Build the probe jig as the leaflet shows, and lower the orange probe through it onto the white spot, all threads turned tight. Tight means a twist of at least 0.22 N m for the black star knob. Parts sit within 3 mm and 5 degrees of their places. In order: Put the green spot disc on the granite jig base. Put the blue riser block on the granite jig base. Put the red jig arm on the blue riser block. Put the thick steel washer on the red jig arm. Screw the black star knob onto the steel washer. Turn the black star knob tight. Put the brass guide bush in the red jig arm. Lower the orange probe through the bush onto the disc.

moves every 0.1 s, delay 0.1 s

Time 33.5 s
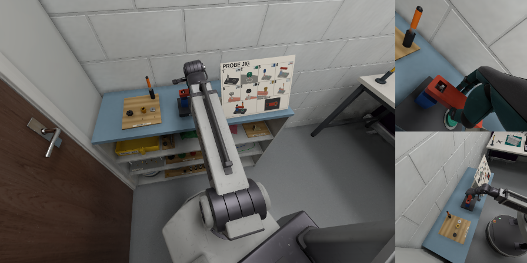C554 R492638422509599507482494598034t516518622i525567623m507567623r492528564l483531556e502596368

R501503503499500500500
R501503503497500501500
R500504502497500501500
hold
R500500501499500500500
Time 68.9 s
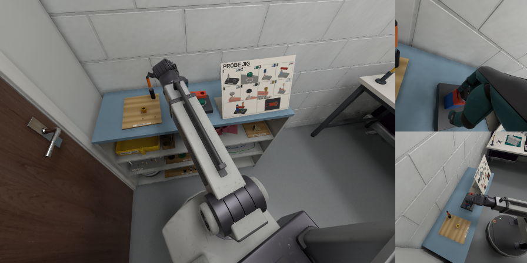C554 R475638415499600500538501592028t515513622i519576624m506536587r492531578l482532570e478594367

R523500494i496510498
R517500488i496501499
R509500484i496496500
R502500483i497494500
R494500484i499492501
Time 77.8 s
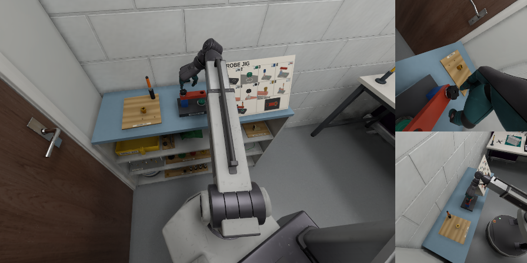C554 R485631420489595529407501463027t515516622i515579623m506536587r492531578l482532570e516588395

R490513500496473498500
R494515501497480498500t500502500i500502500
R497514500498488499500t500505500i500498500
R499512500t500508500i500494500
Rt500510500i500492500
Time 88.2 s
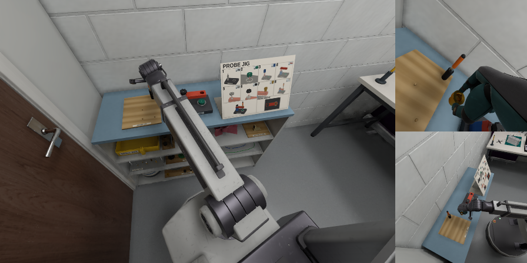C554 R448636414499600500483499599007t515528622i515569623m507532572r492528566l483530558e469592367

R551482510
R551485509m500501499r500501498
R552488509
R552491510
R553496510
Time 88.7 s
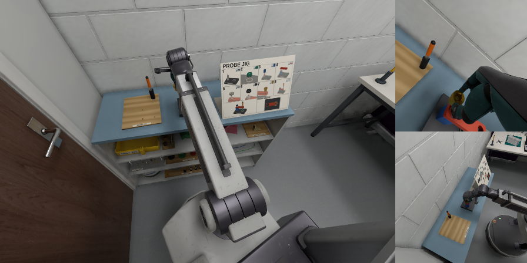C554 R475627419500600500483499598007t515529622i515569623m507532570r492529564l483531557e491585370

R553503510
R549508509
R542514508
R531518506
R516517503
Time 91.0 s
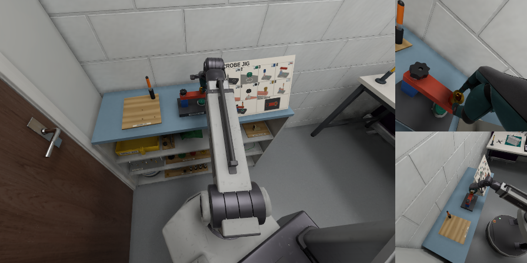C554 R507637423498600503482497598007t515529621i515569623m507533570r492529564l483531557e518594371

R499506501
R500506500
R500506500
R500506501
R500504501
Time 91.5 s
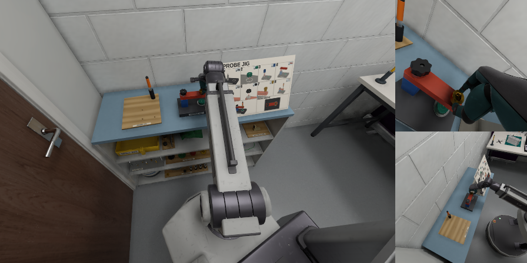C554 R507641423498600503482497598007t515529621i515569623m507533570r492529564l483531557e518597371

hold
hold
Rt501511497i502488498
R499499501t500504499i500496499
Rt500499500i500501500r500500501
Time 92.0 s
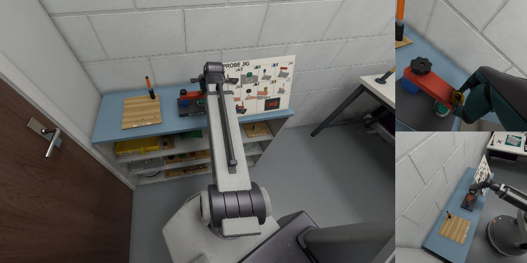C554 R507641423498600503482497598008t515528622i515570623m507533570r492529564l483531557e518598371

Rr500500501
Rt500499500i500501500r500500499
Rr500500499
Rt500497500i500503500
Rt500493500i500506500m500500504r500500503l500499504
Rt500492500i500506500m500501505r499501507l500500504
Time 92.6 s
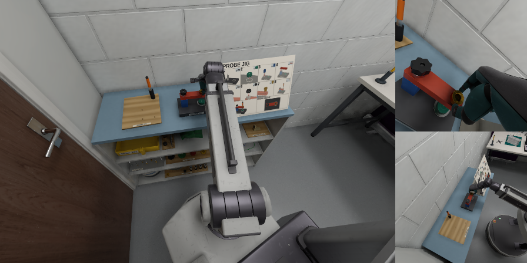C554 R507641423498600503482497598011t515526622i515572623m507533570r493529565l483531557e518598371

Ri500503500m499502511r499501505l500500509
Rt500502500i500499500m499503514r499502510l499502511
R500496501t500506500i500495500
R500490501i500495500m500502506
R494484502i500495500
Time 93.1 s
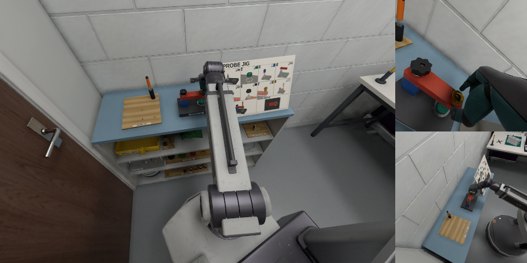C554 R507640423498600503482497598017t515523622i515575623m506535586r492531578l482532569e518596372

R485481504
R472480507t501499500i500499500
R460480510t501500500i500498500
R452482512499500500500t501506498i501492499m500500498r500500498l501500499
R448485513499500499500t500499500i500499500m500501500r500500499l501500501
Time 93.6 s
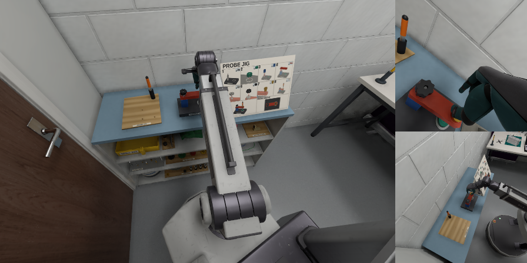C554 R493629427498600503482497598013t515525622i515570623m506536587r491531578l482533570e504587376

R447487513t500499500m500500501
R447488513499500500500m500500501l500500501
R447490513
R447491513499500500500
R448493513
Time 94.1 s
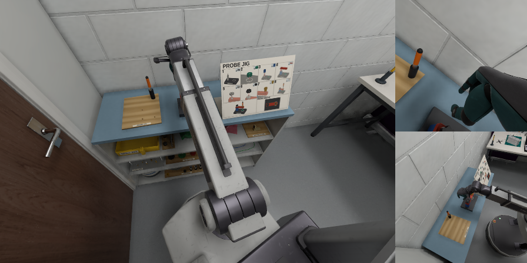C554 R467623432500600501483499599013t515525621i515570623m506536587r492531578l482532570e484581384

R448495513
R448497513500500500500
R449499513
R455503511
R465507509
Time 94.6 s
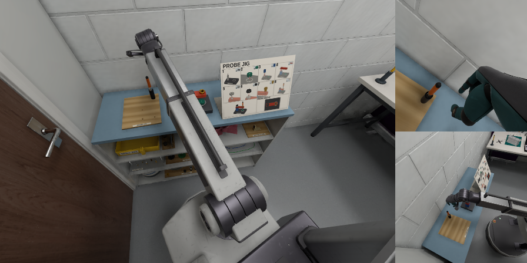C554 R439620439501600500483500599013t515525621i515570623m506536587r492531578l482532570e458578392

R478510506
R490510503
R498506501
hold
R501501500
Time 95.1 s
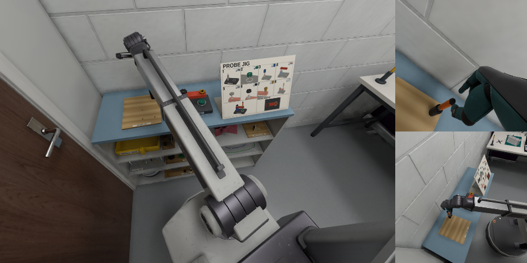C554 R428624442501600500483500599013t515525621i515570623m506536587r492531578l482532570e449581395

hold
R500500501
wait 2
R501500501
hold
R501499501
hold
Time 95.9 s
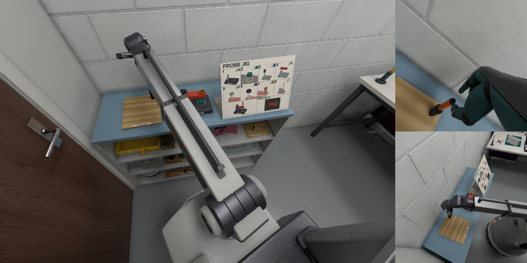C554 R428625442500600500483500599013t515525621i515570623m506536587r492531578l482532570e449581395

R501500501
R501502501
R501507500
R500512500t500502501i500497500
R500520500t500504501i500495500
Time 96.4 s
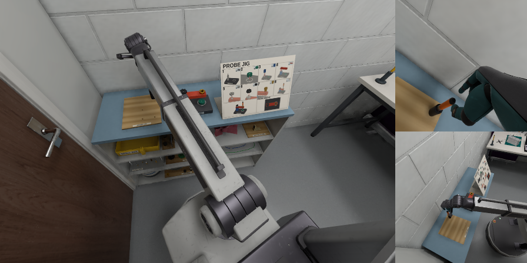C554 R428626442500600500483500599013t515525621i515570623m506536587r492531578l482532570e449582395

R501523500499500501500t500504500i500495499
R501518500t500505500i501495500
R500511501t499505500i500497500
R500505501i500500501
Rt500505500i500498500
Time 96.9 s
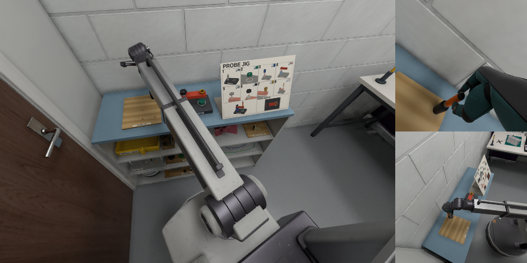C554 R428635442500600499483501599003t515531622i516563622m506536587r492531578l482532570e449590395

Rt500505500i500496499
Rt500500499
Rt501505498i501495499m500500499
Rt501511496i501490498m500498496r500499496l501500497
Rt502517494i502486497m500498496l502499496
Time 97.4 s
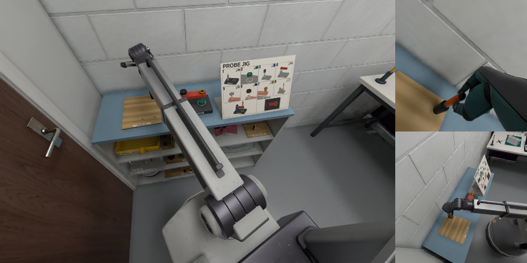C554 R428635442500600499483501599001t515533622i516562622m506536586r492531578l482532570e449590395

Rm500498496r500499496
Rt502517494i502485496m500498496r500499496l502500496
Ri502486496m500498496r500499496l501499496
R500498500t502517494m500499496r500499496l501499496
R500493500m500499496r500499496l501499496
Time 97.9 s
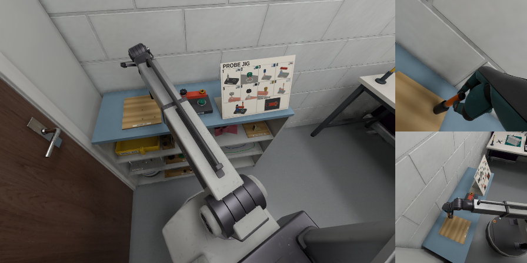C554 R428635442500600499483501599000t515534622i516560622m506533580r492530573l483531564e449590395

R501485501m500499496r500499496l501500496
R501472501m500499496r500499496
R501463501m501499496r500499496l500500498
R501462500
R505464499m500500497r500500497l500501499
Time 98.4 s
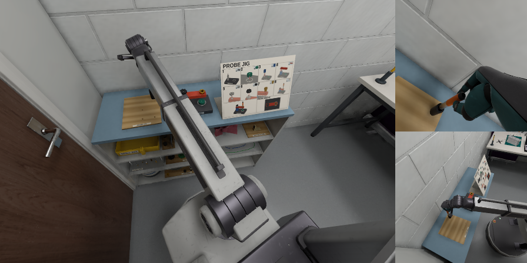C554 R429622441499600499483501599000t515534622i516560622m507532574r492528567l483530558e449578395

R516466497
R528470495
R539475492500499500500m500501498r500501498
R546479490501499500500
R549483489
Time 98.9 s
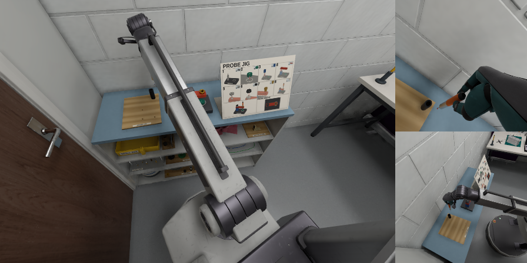C554 R440607439499600500482500598000t515534622i516560622m507532571r492528565l483531557e459566392

R550486489
R551489490500500500500
R551492490
R551493489500501500500
R551496489501500500500
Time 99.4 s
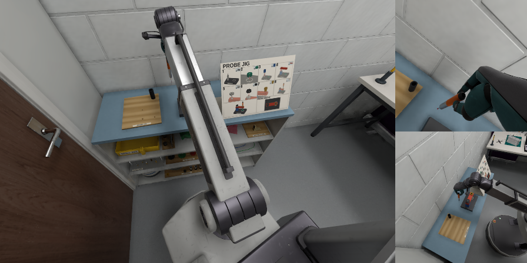C554 R467600433499600501482499598000t515534622i516560622m507533570r492529564l483531557e484562385

R552498489
R551500489
R550503490
R546505491500501500500
R538508492
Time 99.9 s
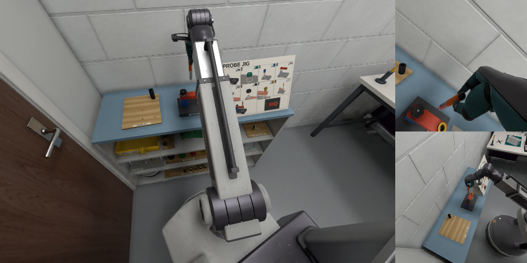C554 R497600426498600502482497598000t515534622i516560622m507533570r492529564l483531557e511563376

R527510494
R513510498
R505509500
hold
Rt503517493i502487496r499500498
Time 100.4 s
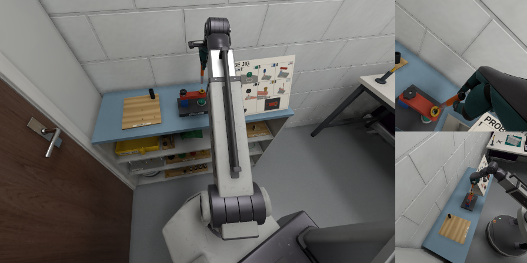C554 R507604423498600502483497598000t515534622i516560622m507533570r492529564l483531557e517567374

hold
hold
hold
hold
R499501501
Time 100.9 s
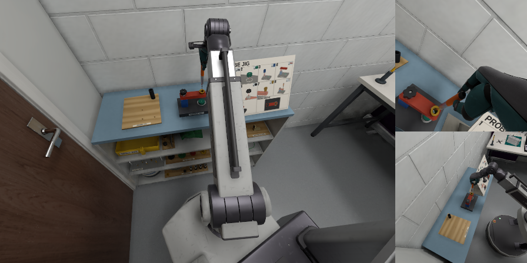C554 R507604423498600502483497598000t515535622i516561622m507533570r492529564l483531556e517567374

hold
hold
R500504500
R500509499
R500515500500500499500
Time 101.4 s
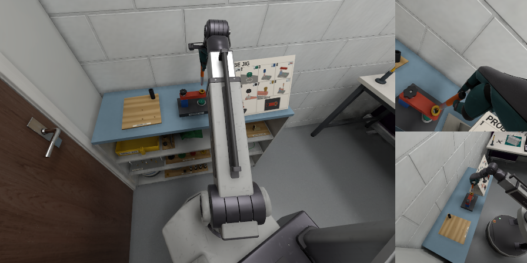C554 R507606423498600502483497598000t515535622i516561622m507533570r492529564l483531556e517568374

R500519501
R499519501
R499515500
R500512500
R500512501
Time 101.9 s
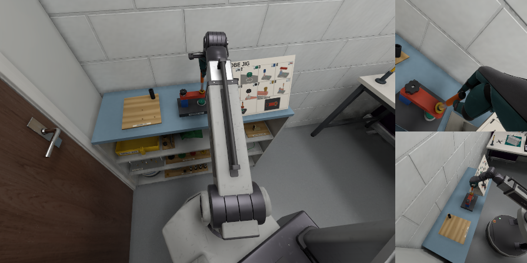C554 R507615423499600502483498598000t515535622i516561622m507533570r492529564l483531556e517575373

R500515501
R499518501
R500518501
R500515501
R500511500
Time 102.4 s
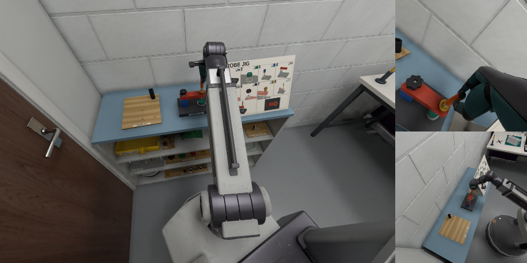C554 R507624423499600502483498598000t515535622i516561622m507533570r492529564l483531556e517583372

R499506500
R499503501
R500501501
hold
hold
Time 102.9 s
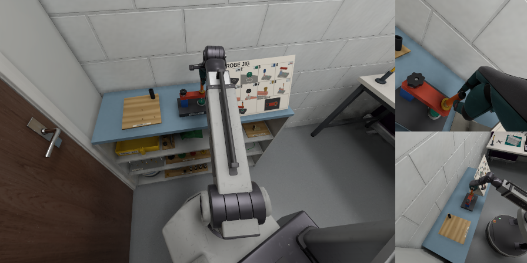C554 R507626423499600502483498598000t515535622i516561622m507533570r492529564l483531556e517585372

R500501501t502512496i502488497r500500499
Rt501504499i501496499
Rt500499500i500501500r499500500l499500500
Rr499500500l499500500
Rt500499500r500500499l501500500
Ri500501500r501500500l501500500
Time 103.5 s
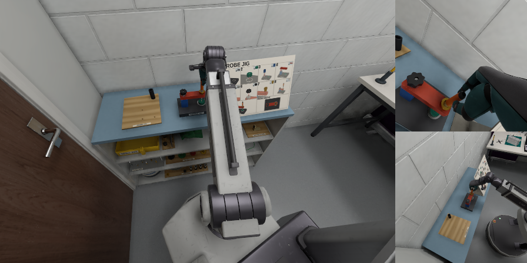C554 R507626423499600502483498598000t515533622i516563622m507533570r492529564l483531556e517585372

Rt500497499i500503500
R499497501t500493500i500507501m500500504r500500503l500500502
R499491501t500493500i499507501m500501505l500500508
R500484501m500502511r499502509l500500510
R500479501m500501506l500501510
R501478499i500499500m500501504r500501504
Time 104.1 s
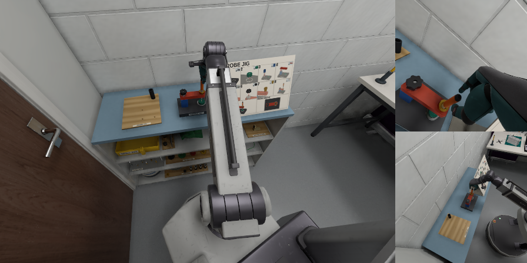C554 R507620423499600502483498598011t515526622i515571623m507534579r492530573l482531565e517580373

R502478497m499501503r500501503l500500504
R503481494r500501503l500501502
R504484493m500501503l500501502
R506483490m500501503l500501502
R509480486m500501503
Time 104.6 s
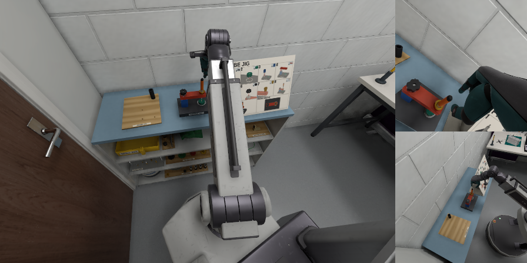C554 R509609419499600503483497598012t515525622i515570623m506535583r492531578l482532569e519571370

R509482487m500501504
R506487491
R502493496
R501498499
hold
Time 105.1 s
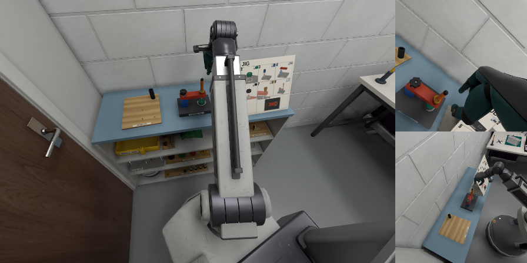C554 R512603415499600503483497598012t515525622i515570623m506536587r492531578l482532570e521566366

hold
hold
hold
hold
hold
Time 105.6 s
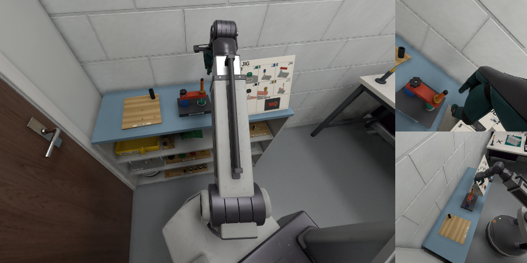C554 R512603415499600502483498598012t515525622i515570623m506536587r492531578l482532570e521566366

hold
hold
hold
hold
hold
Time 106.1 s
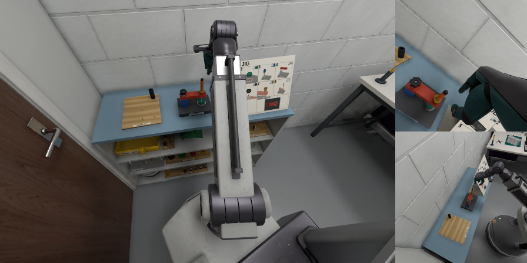C554 R512603415499600502483498598012t515525622i515570623m506536587r492531578l482532570e521566366

done
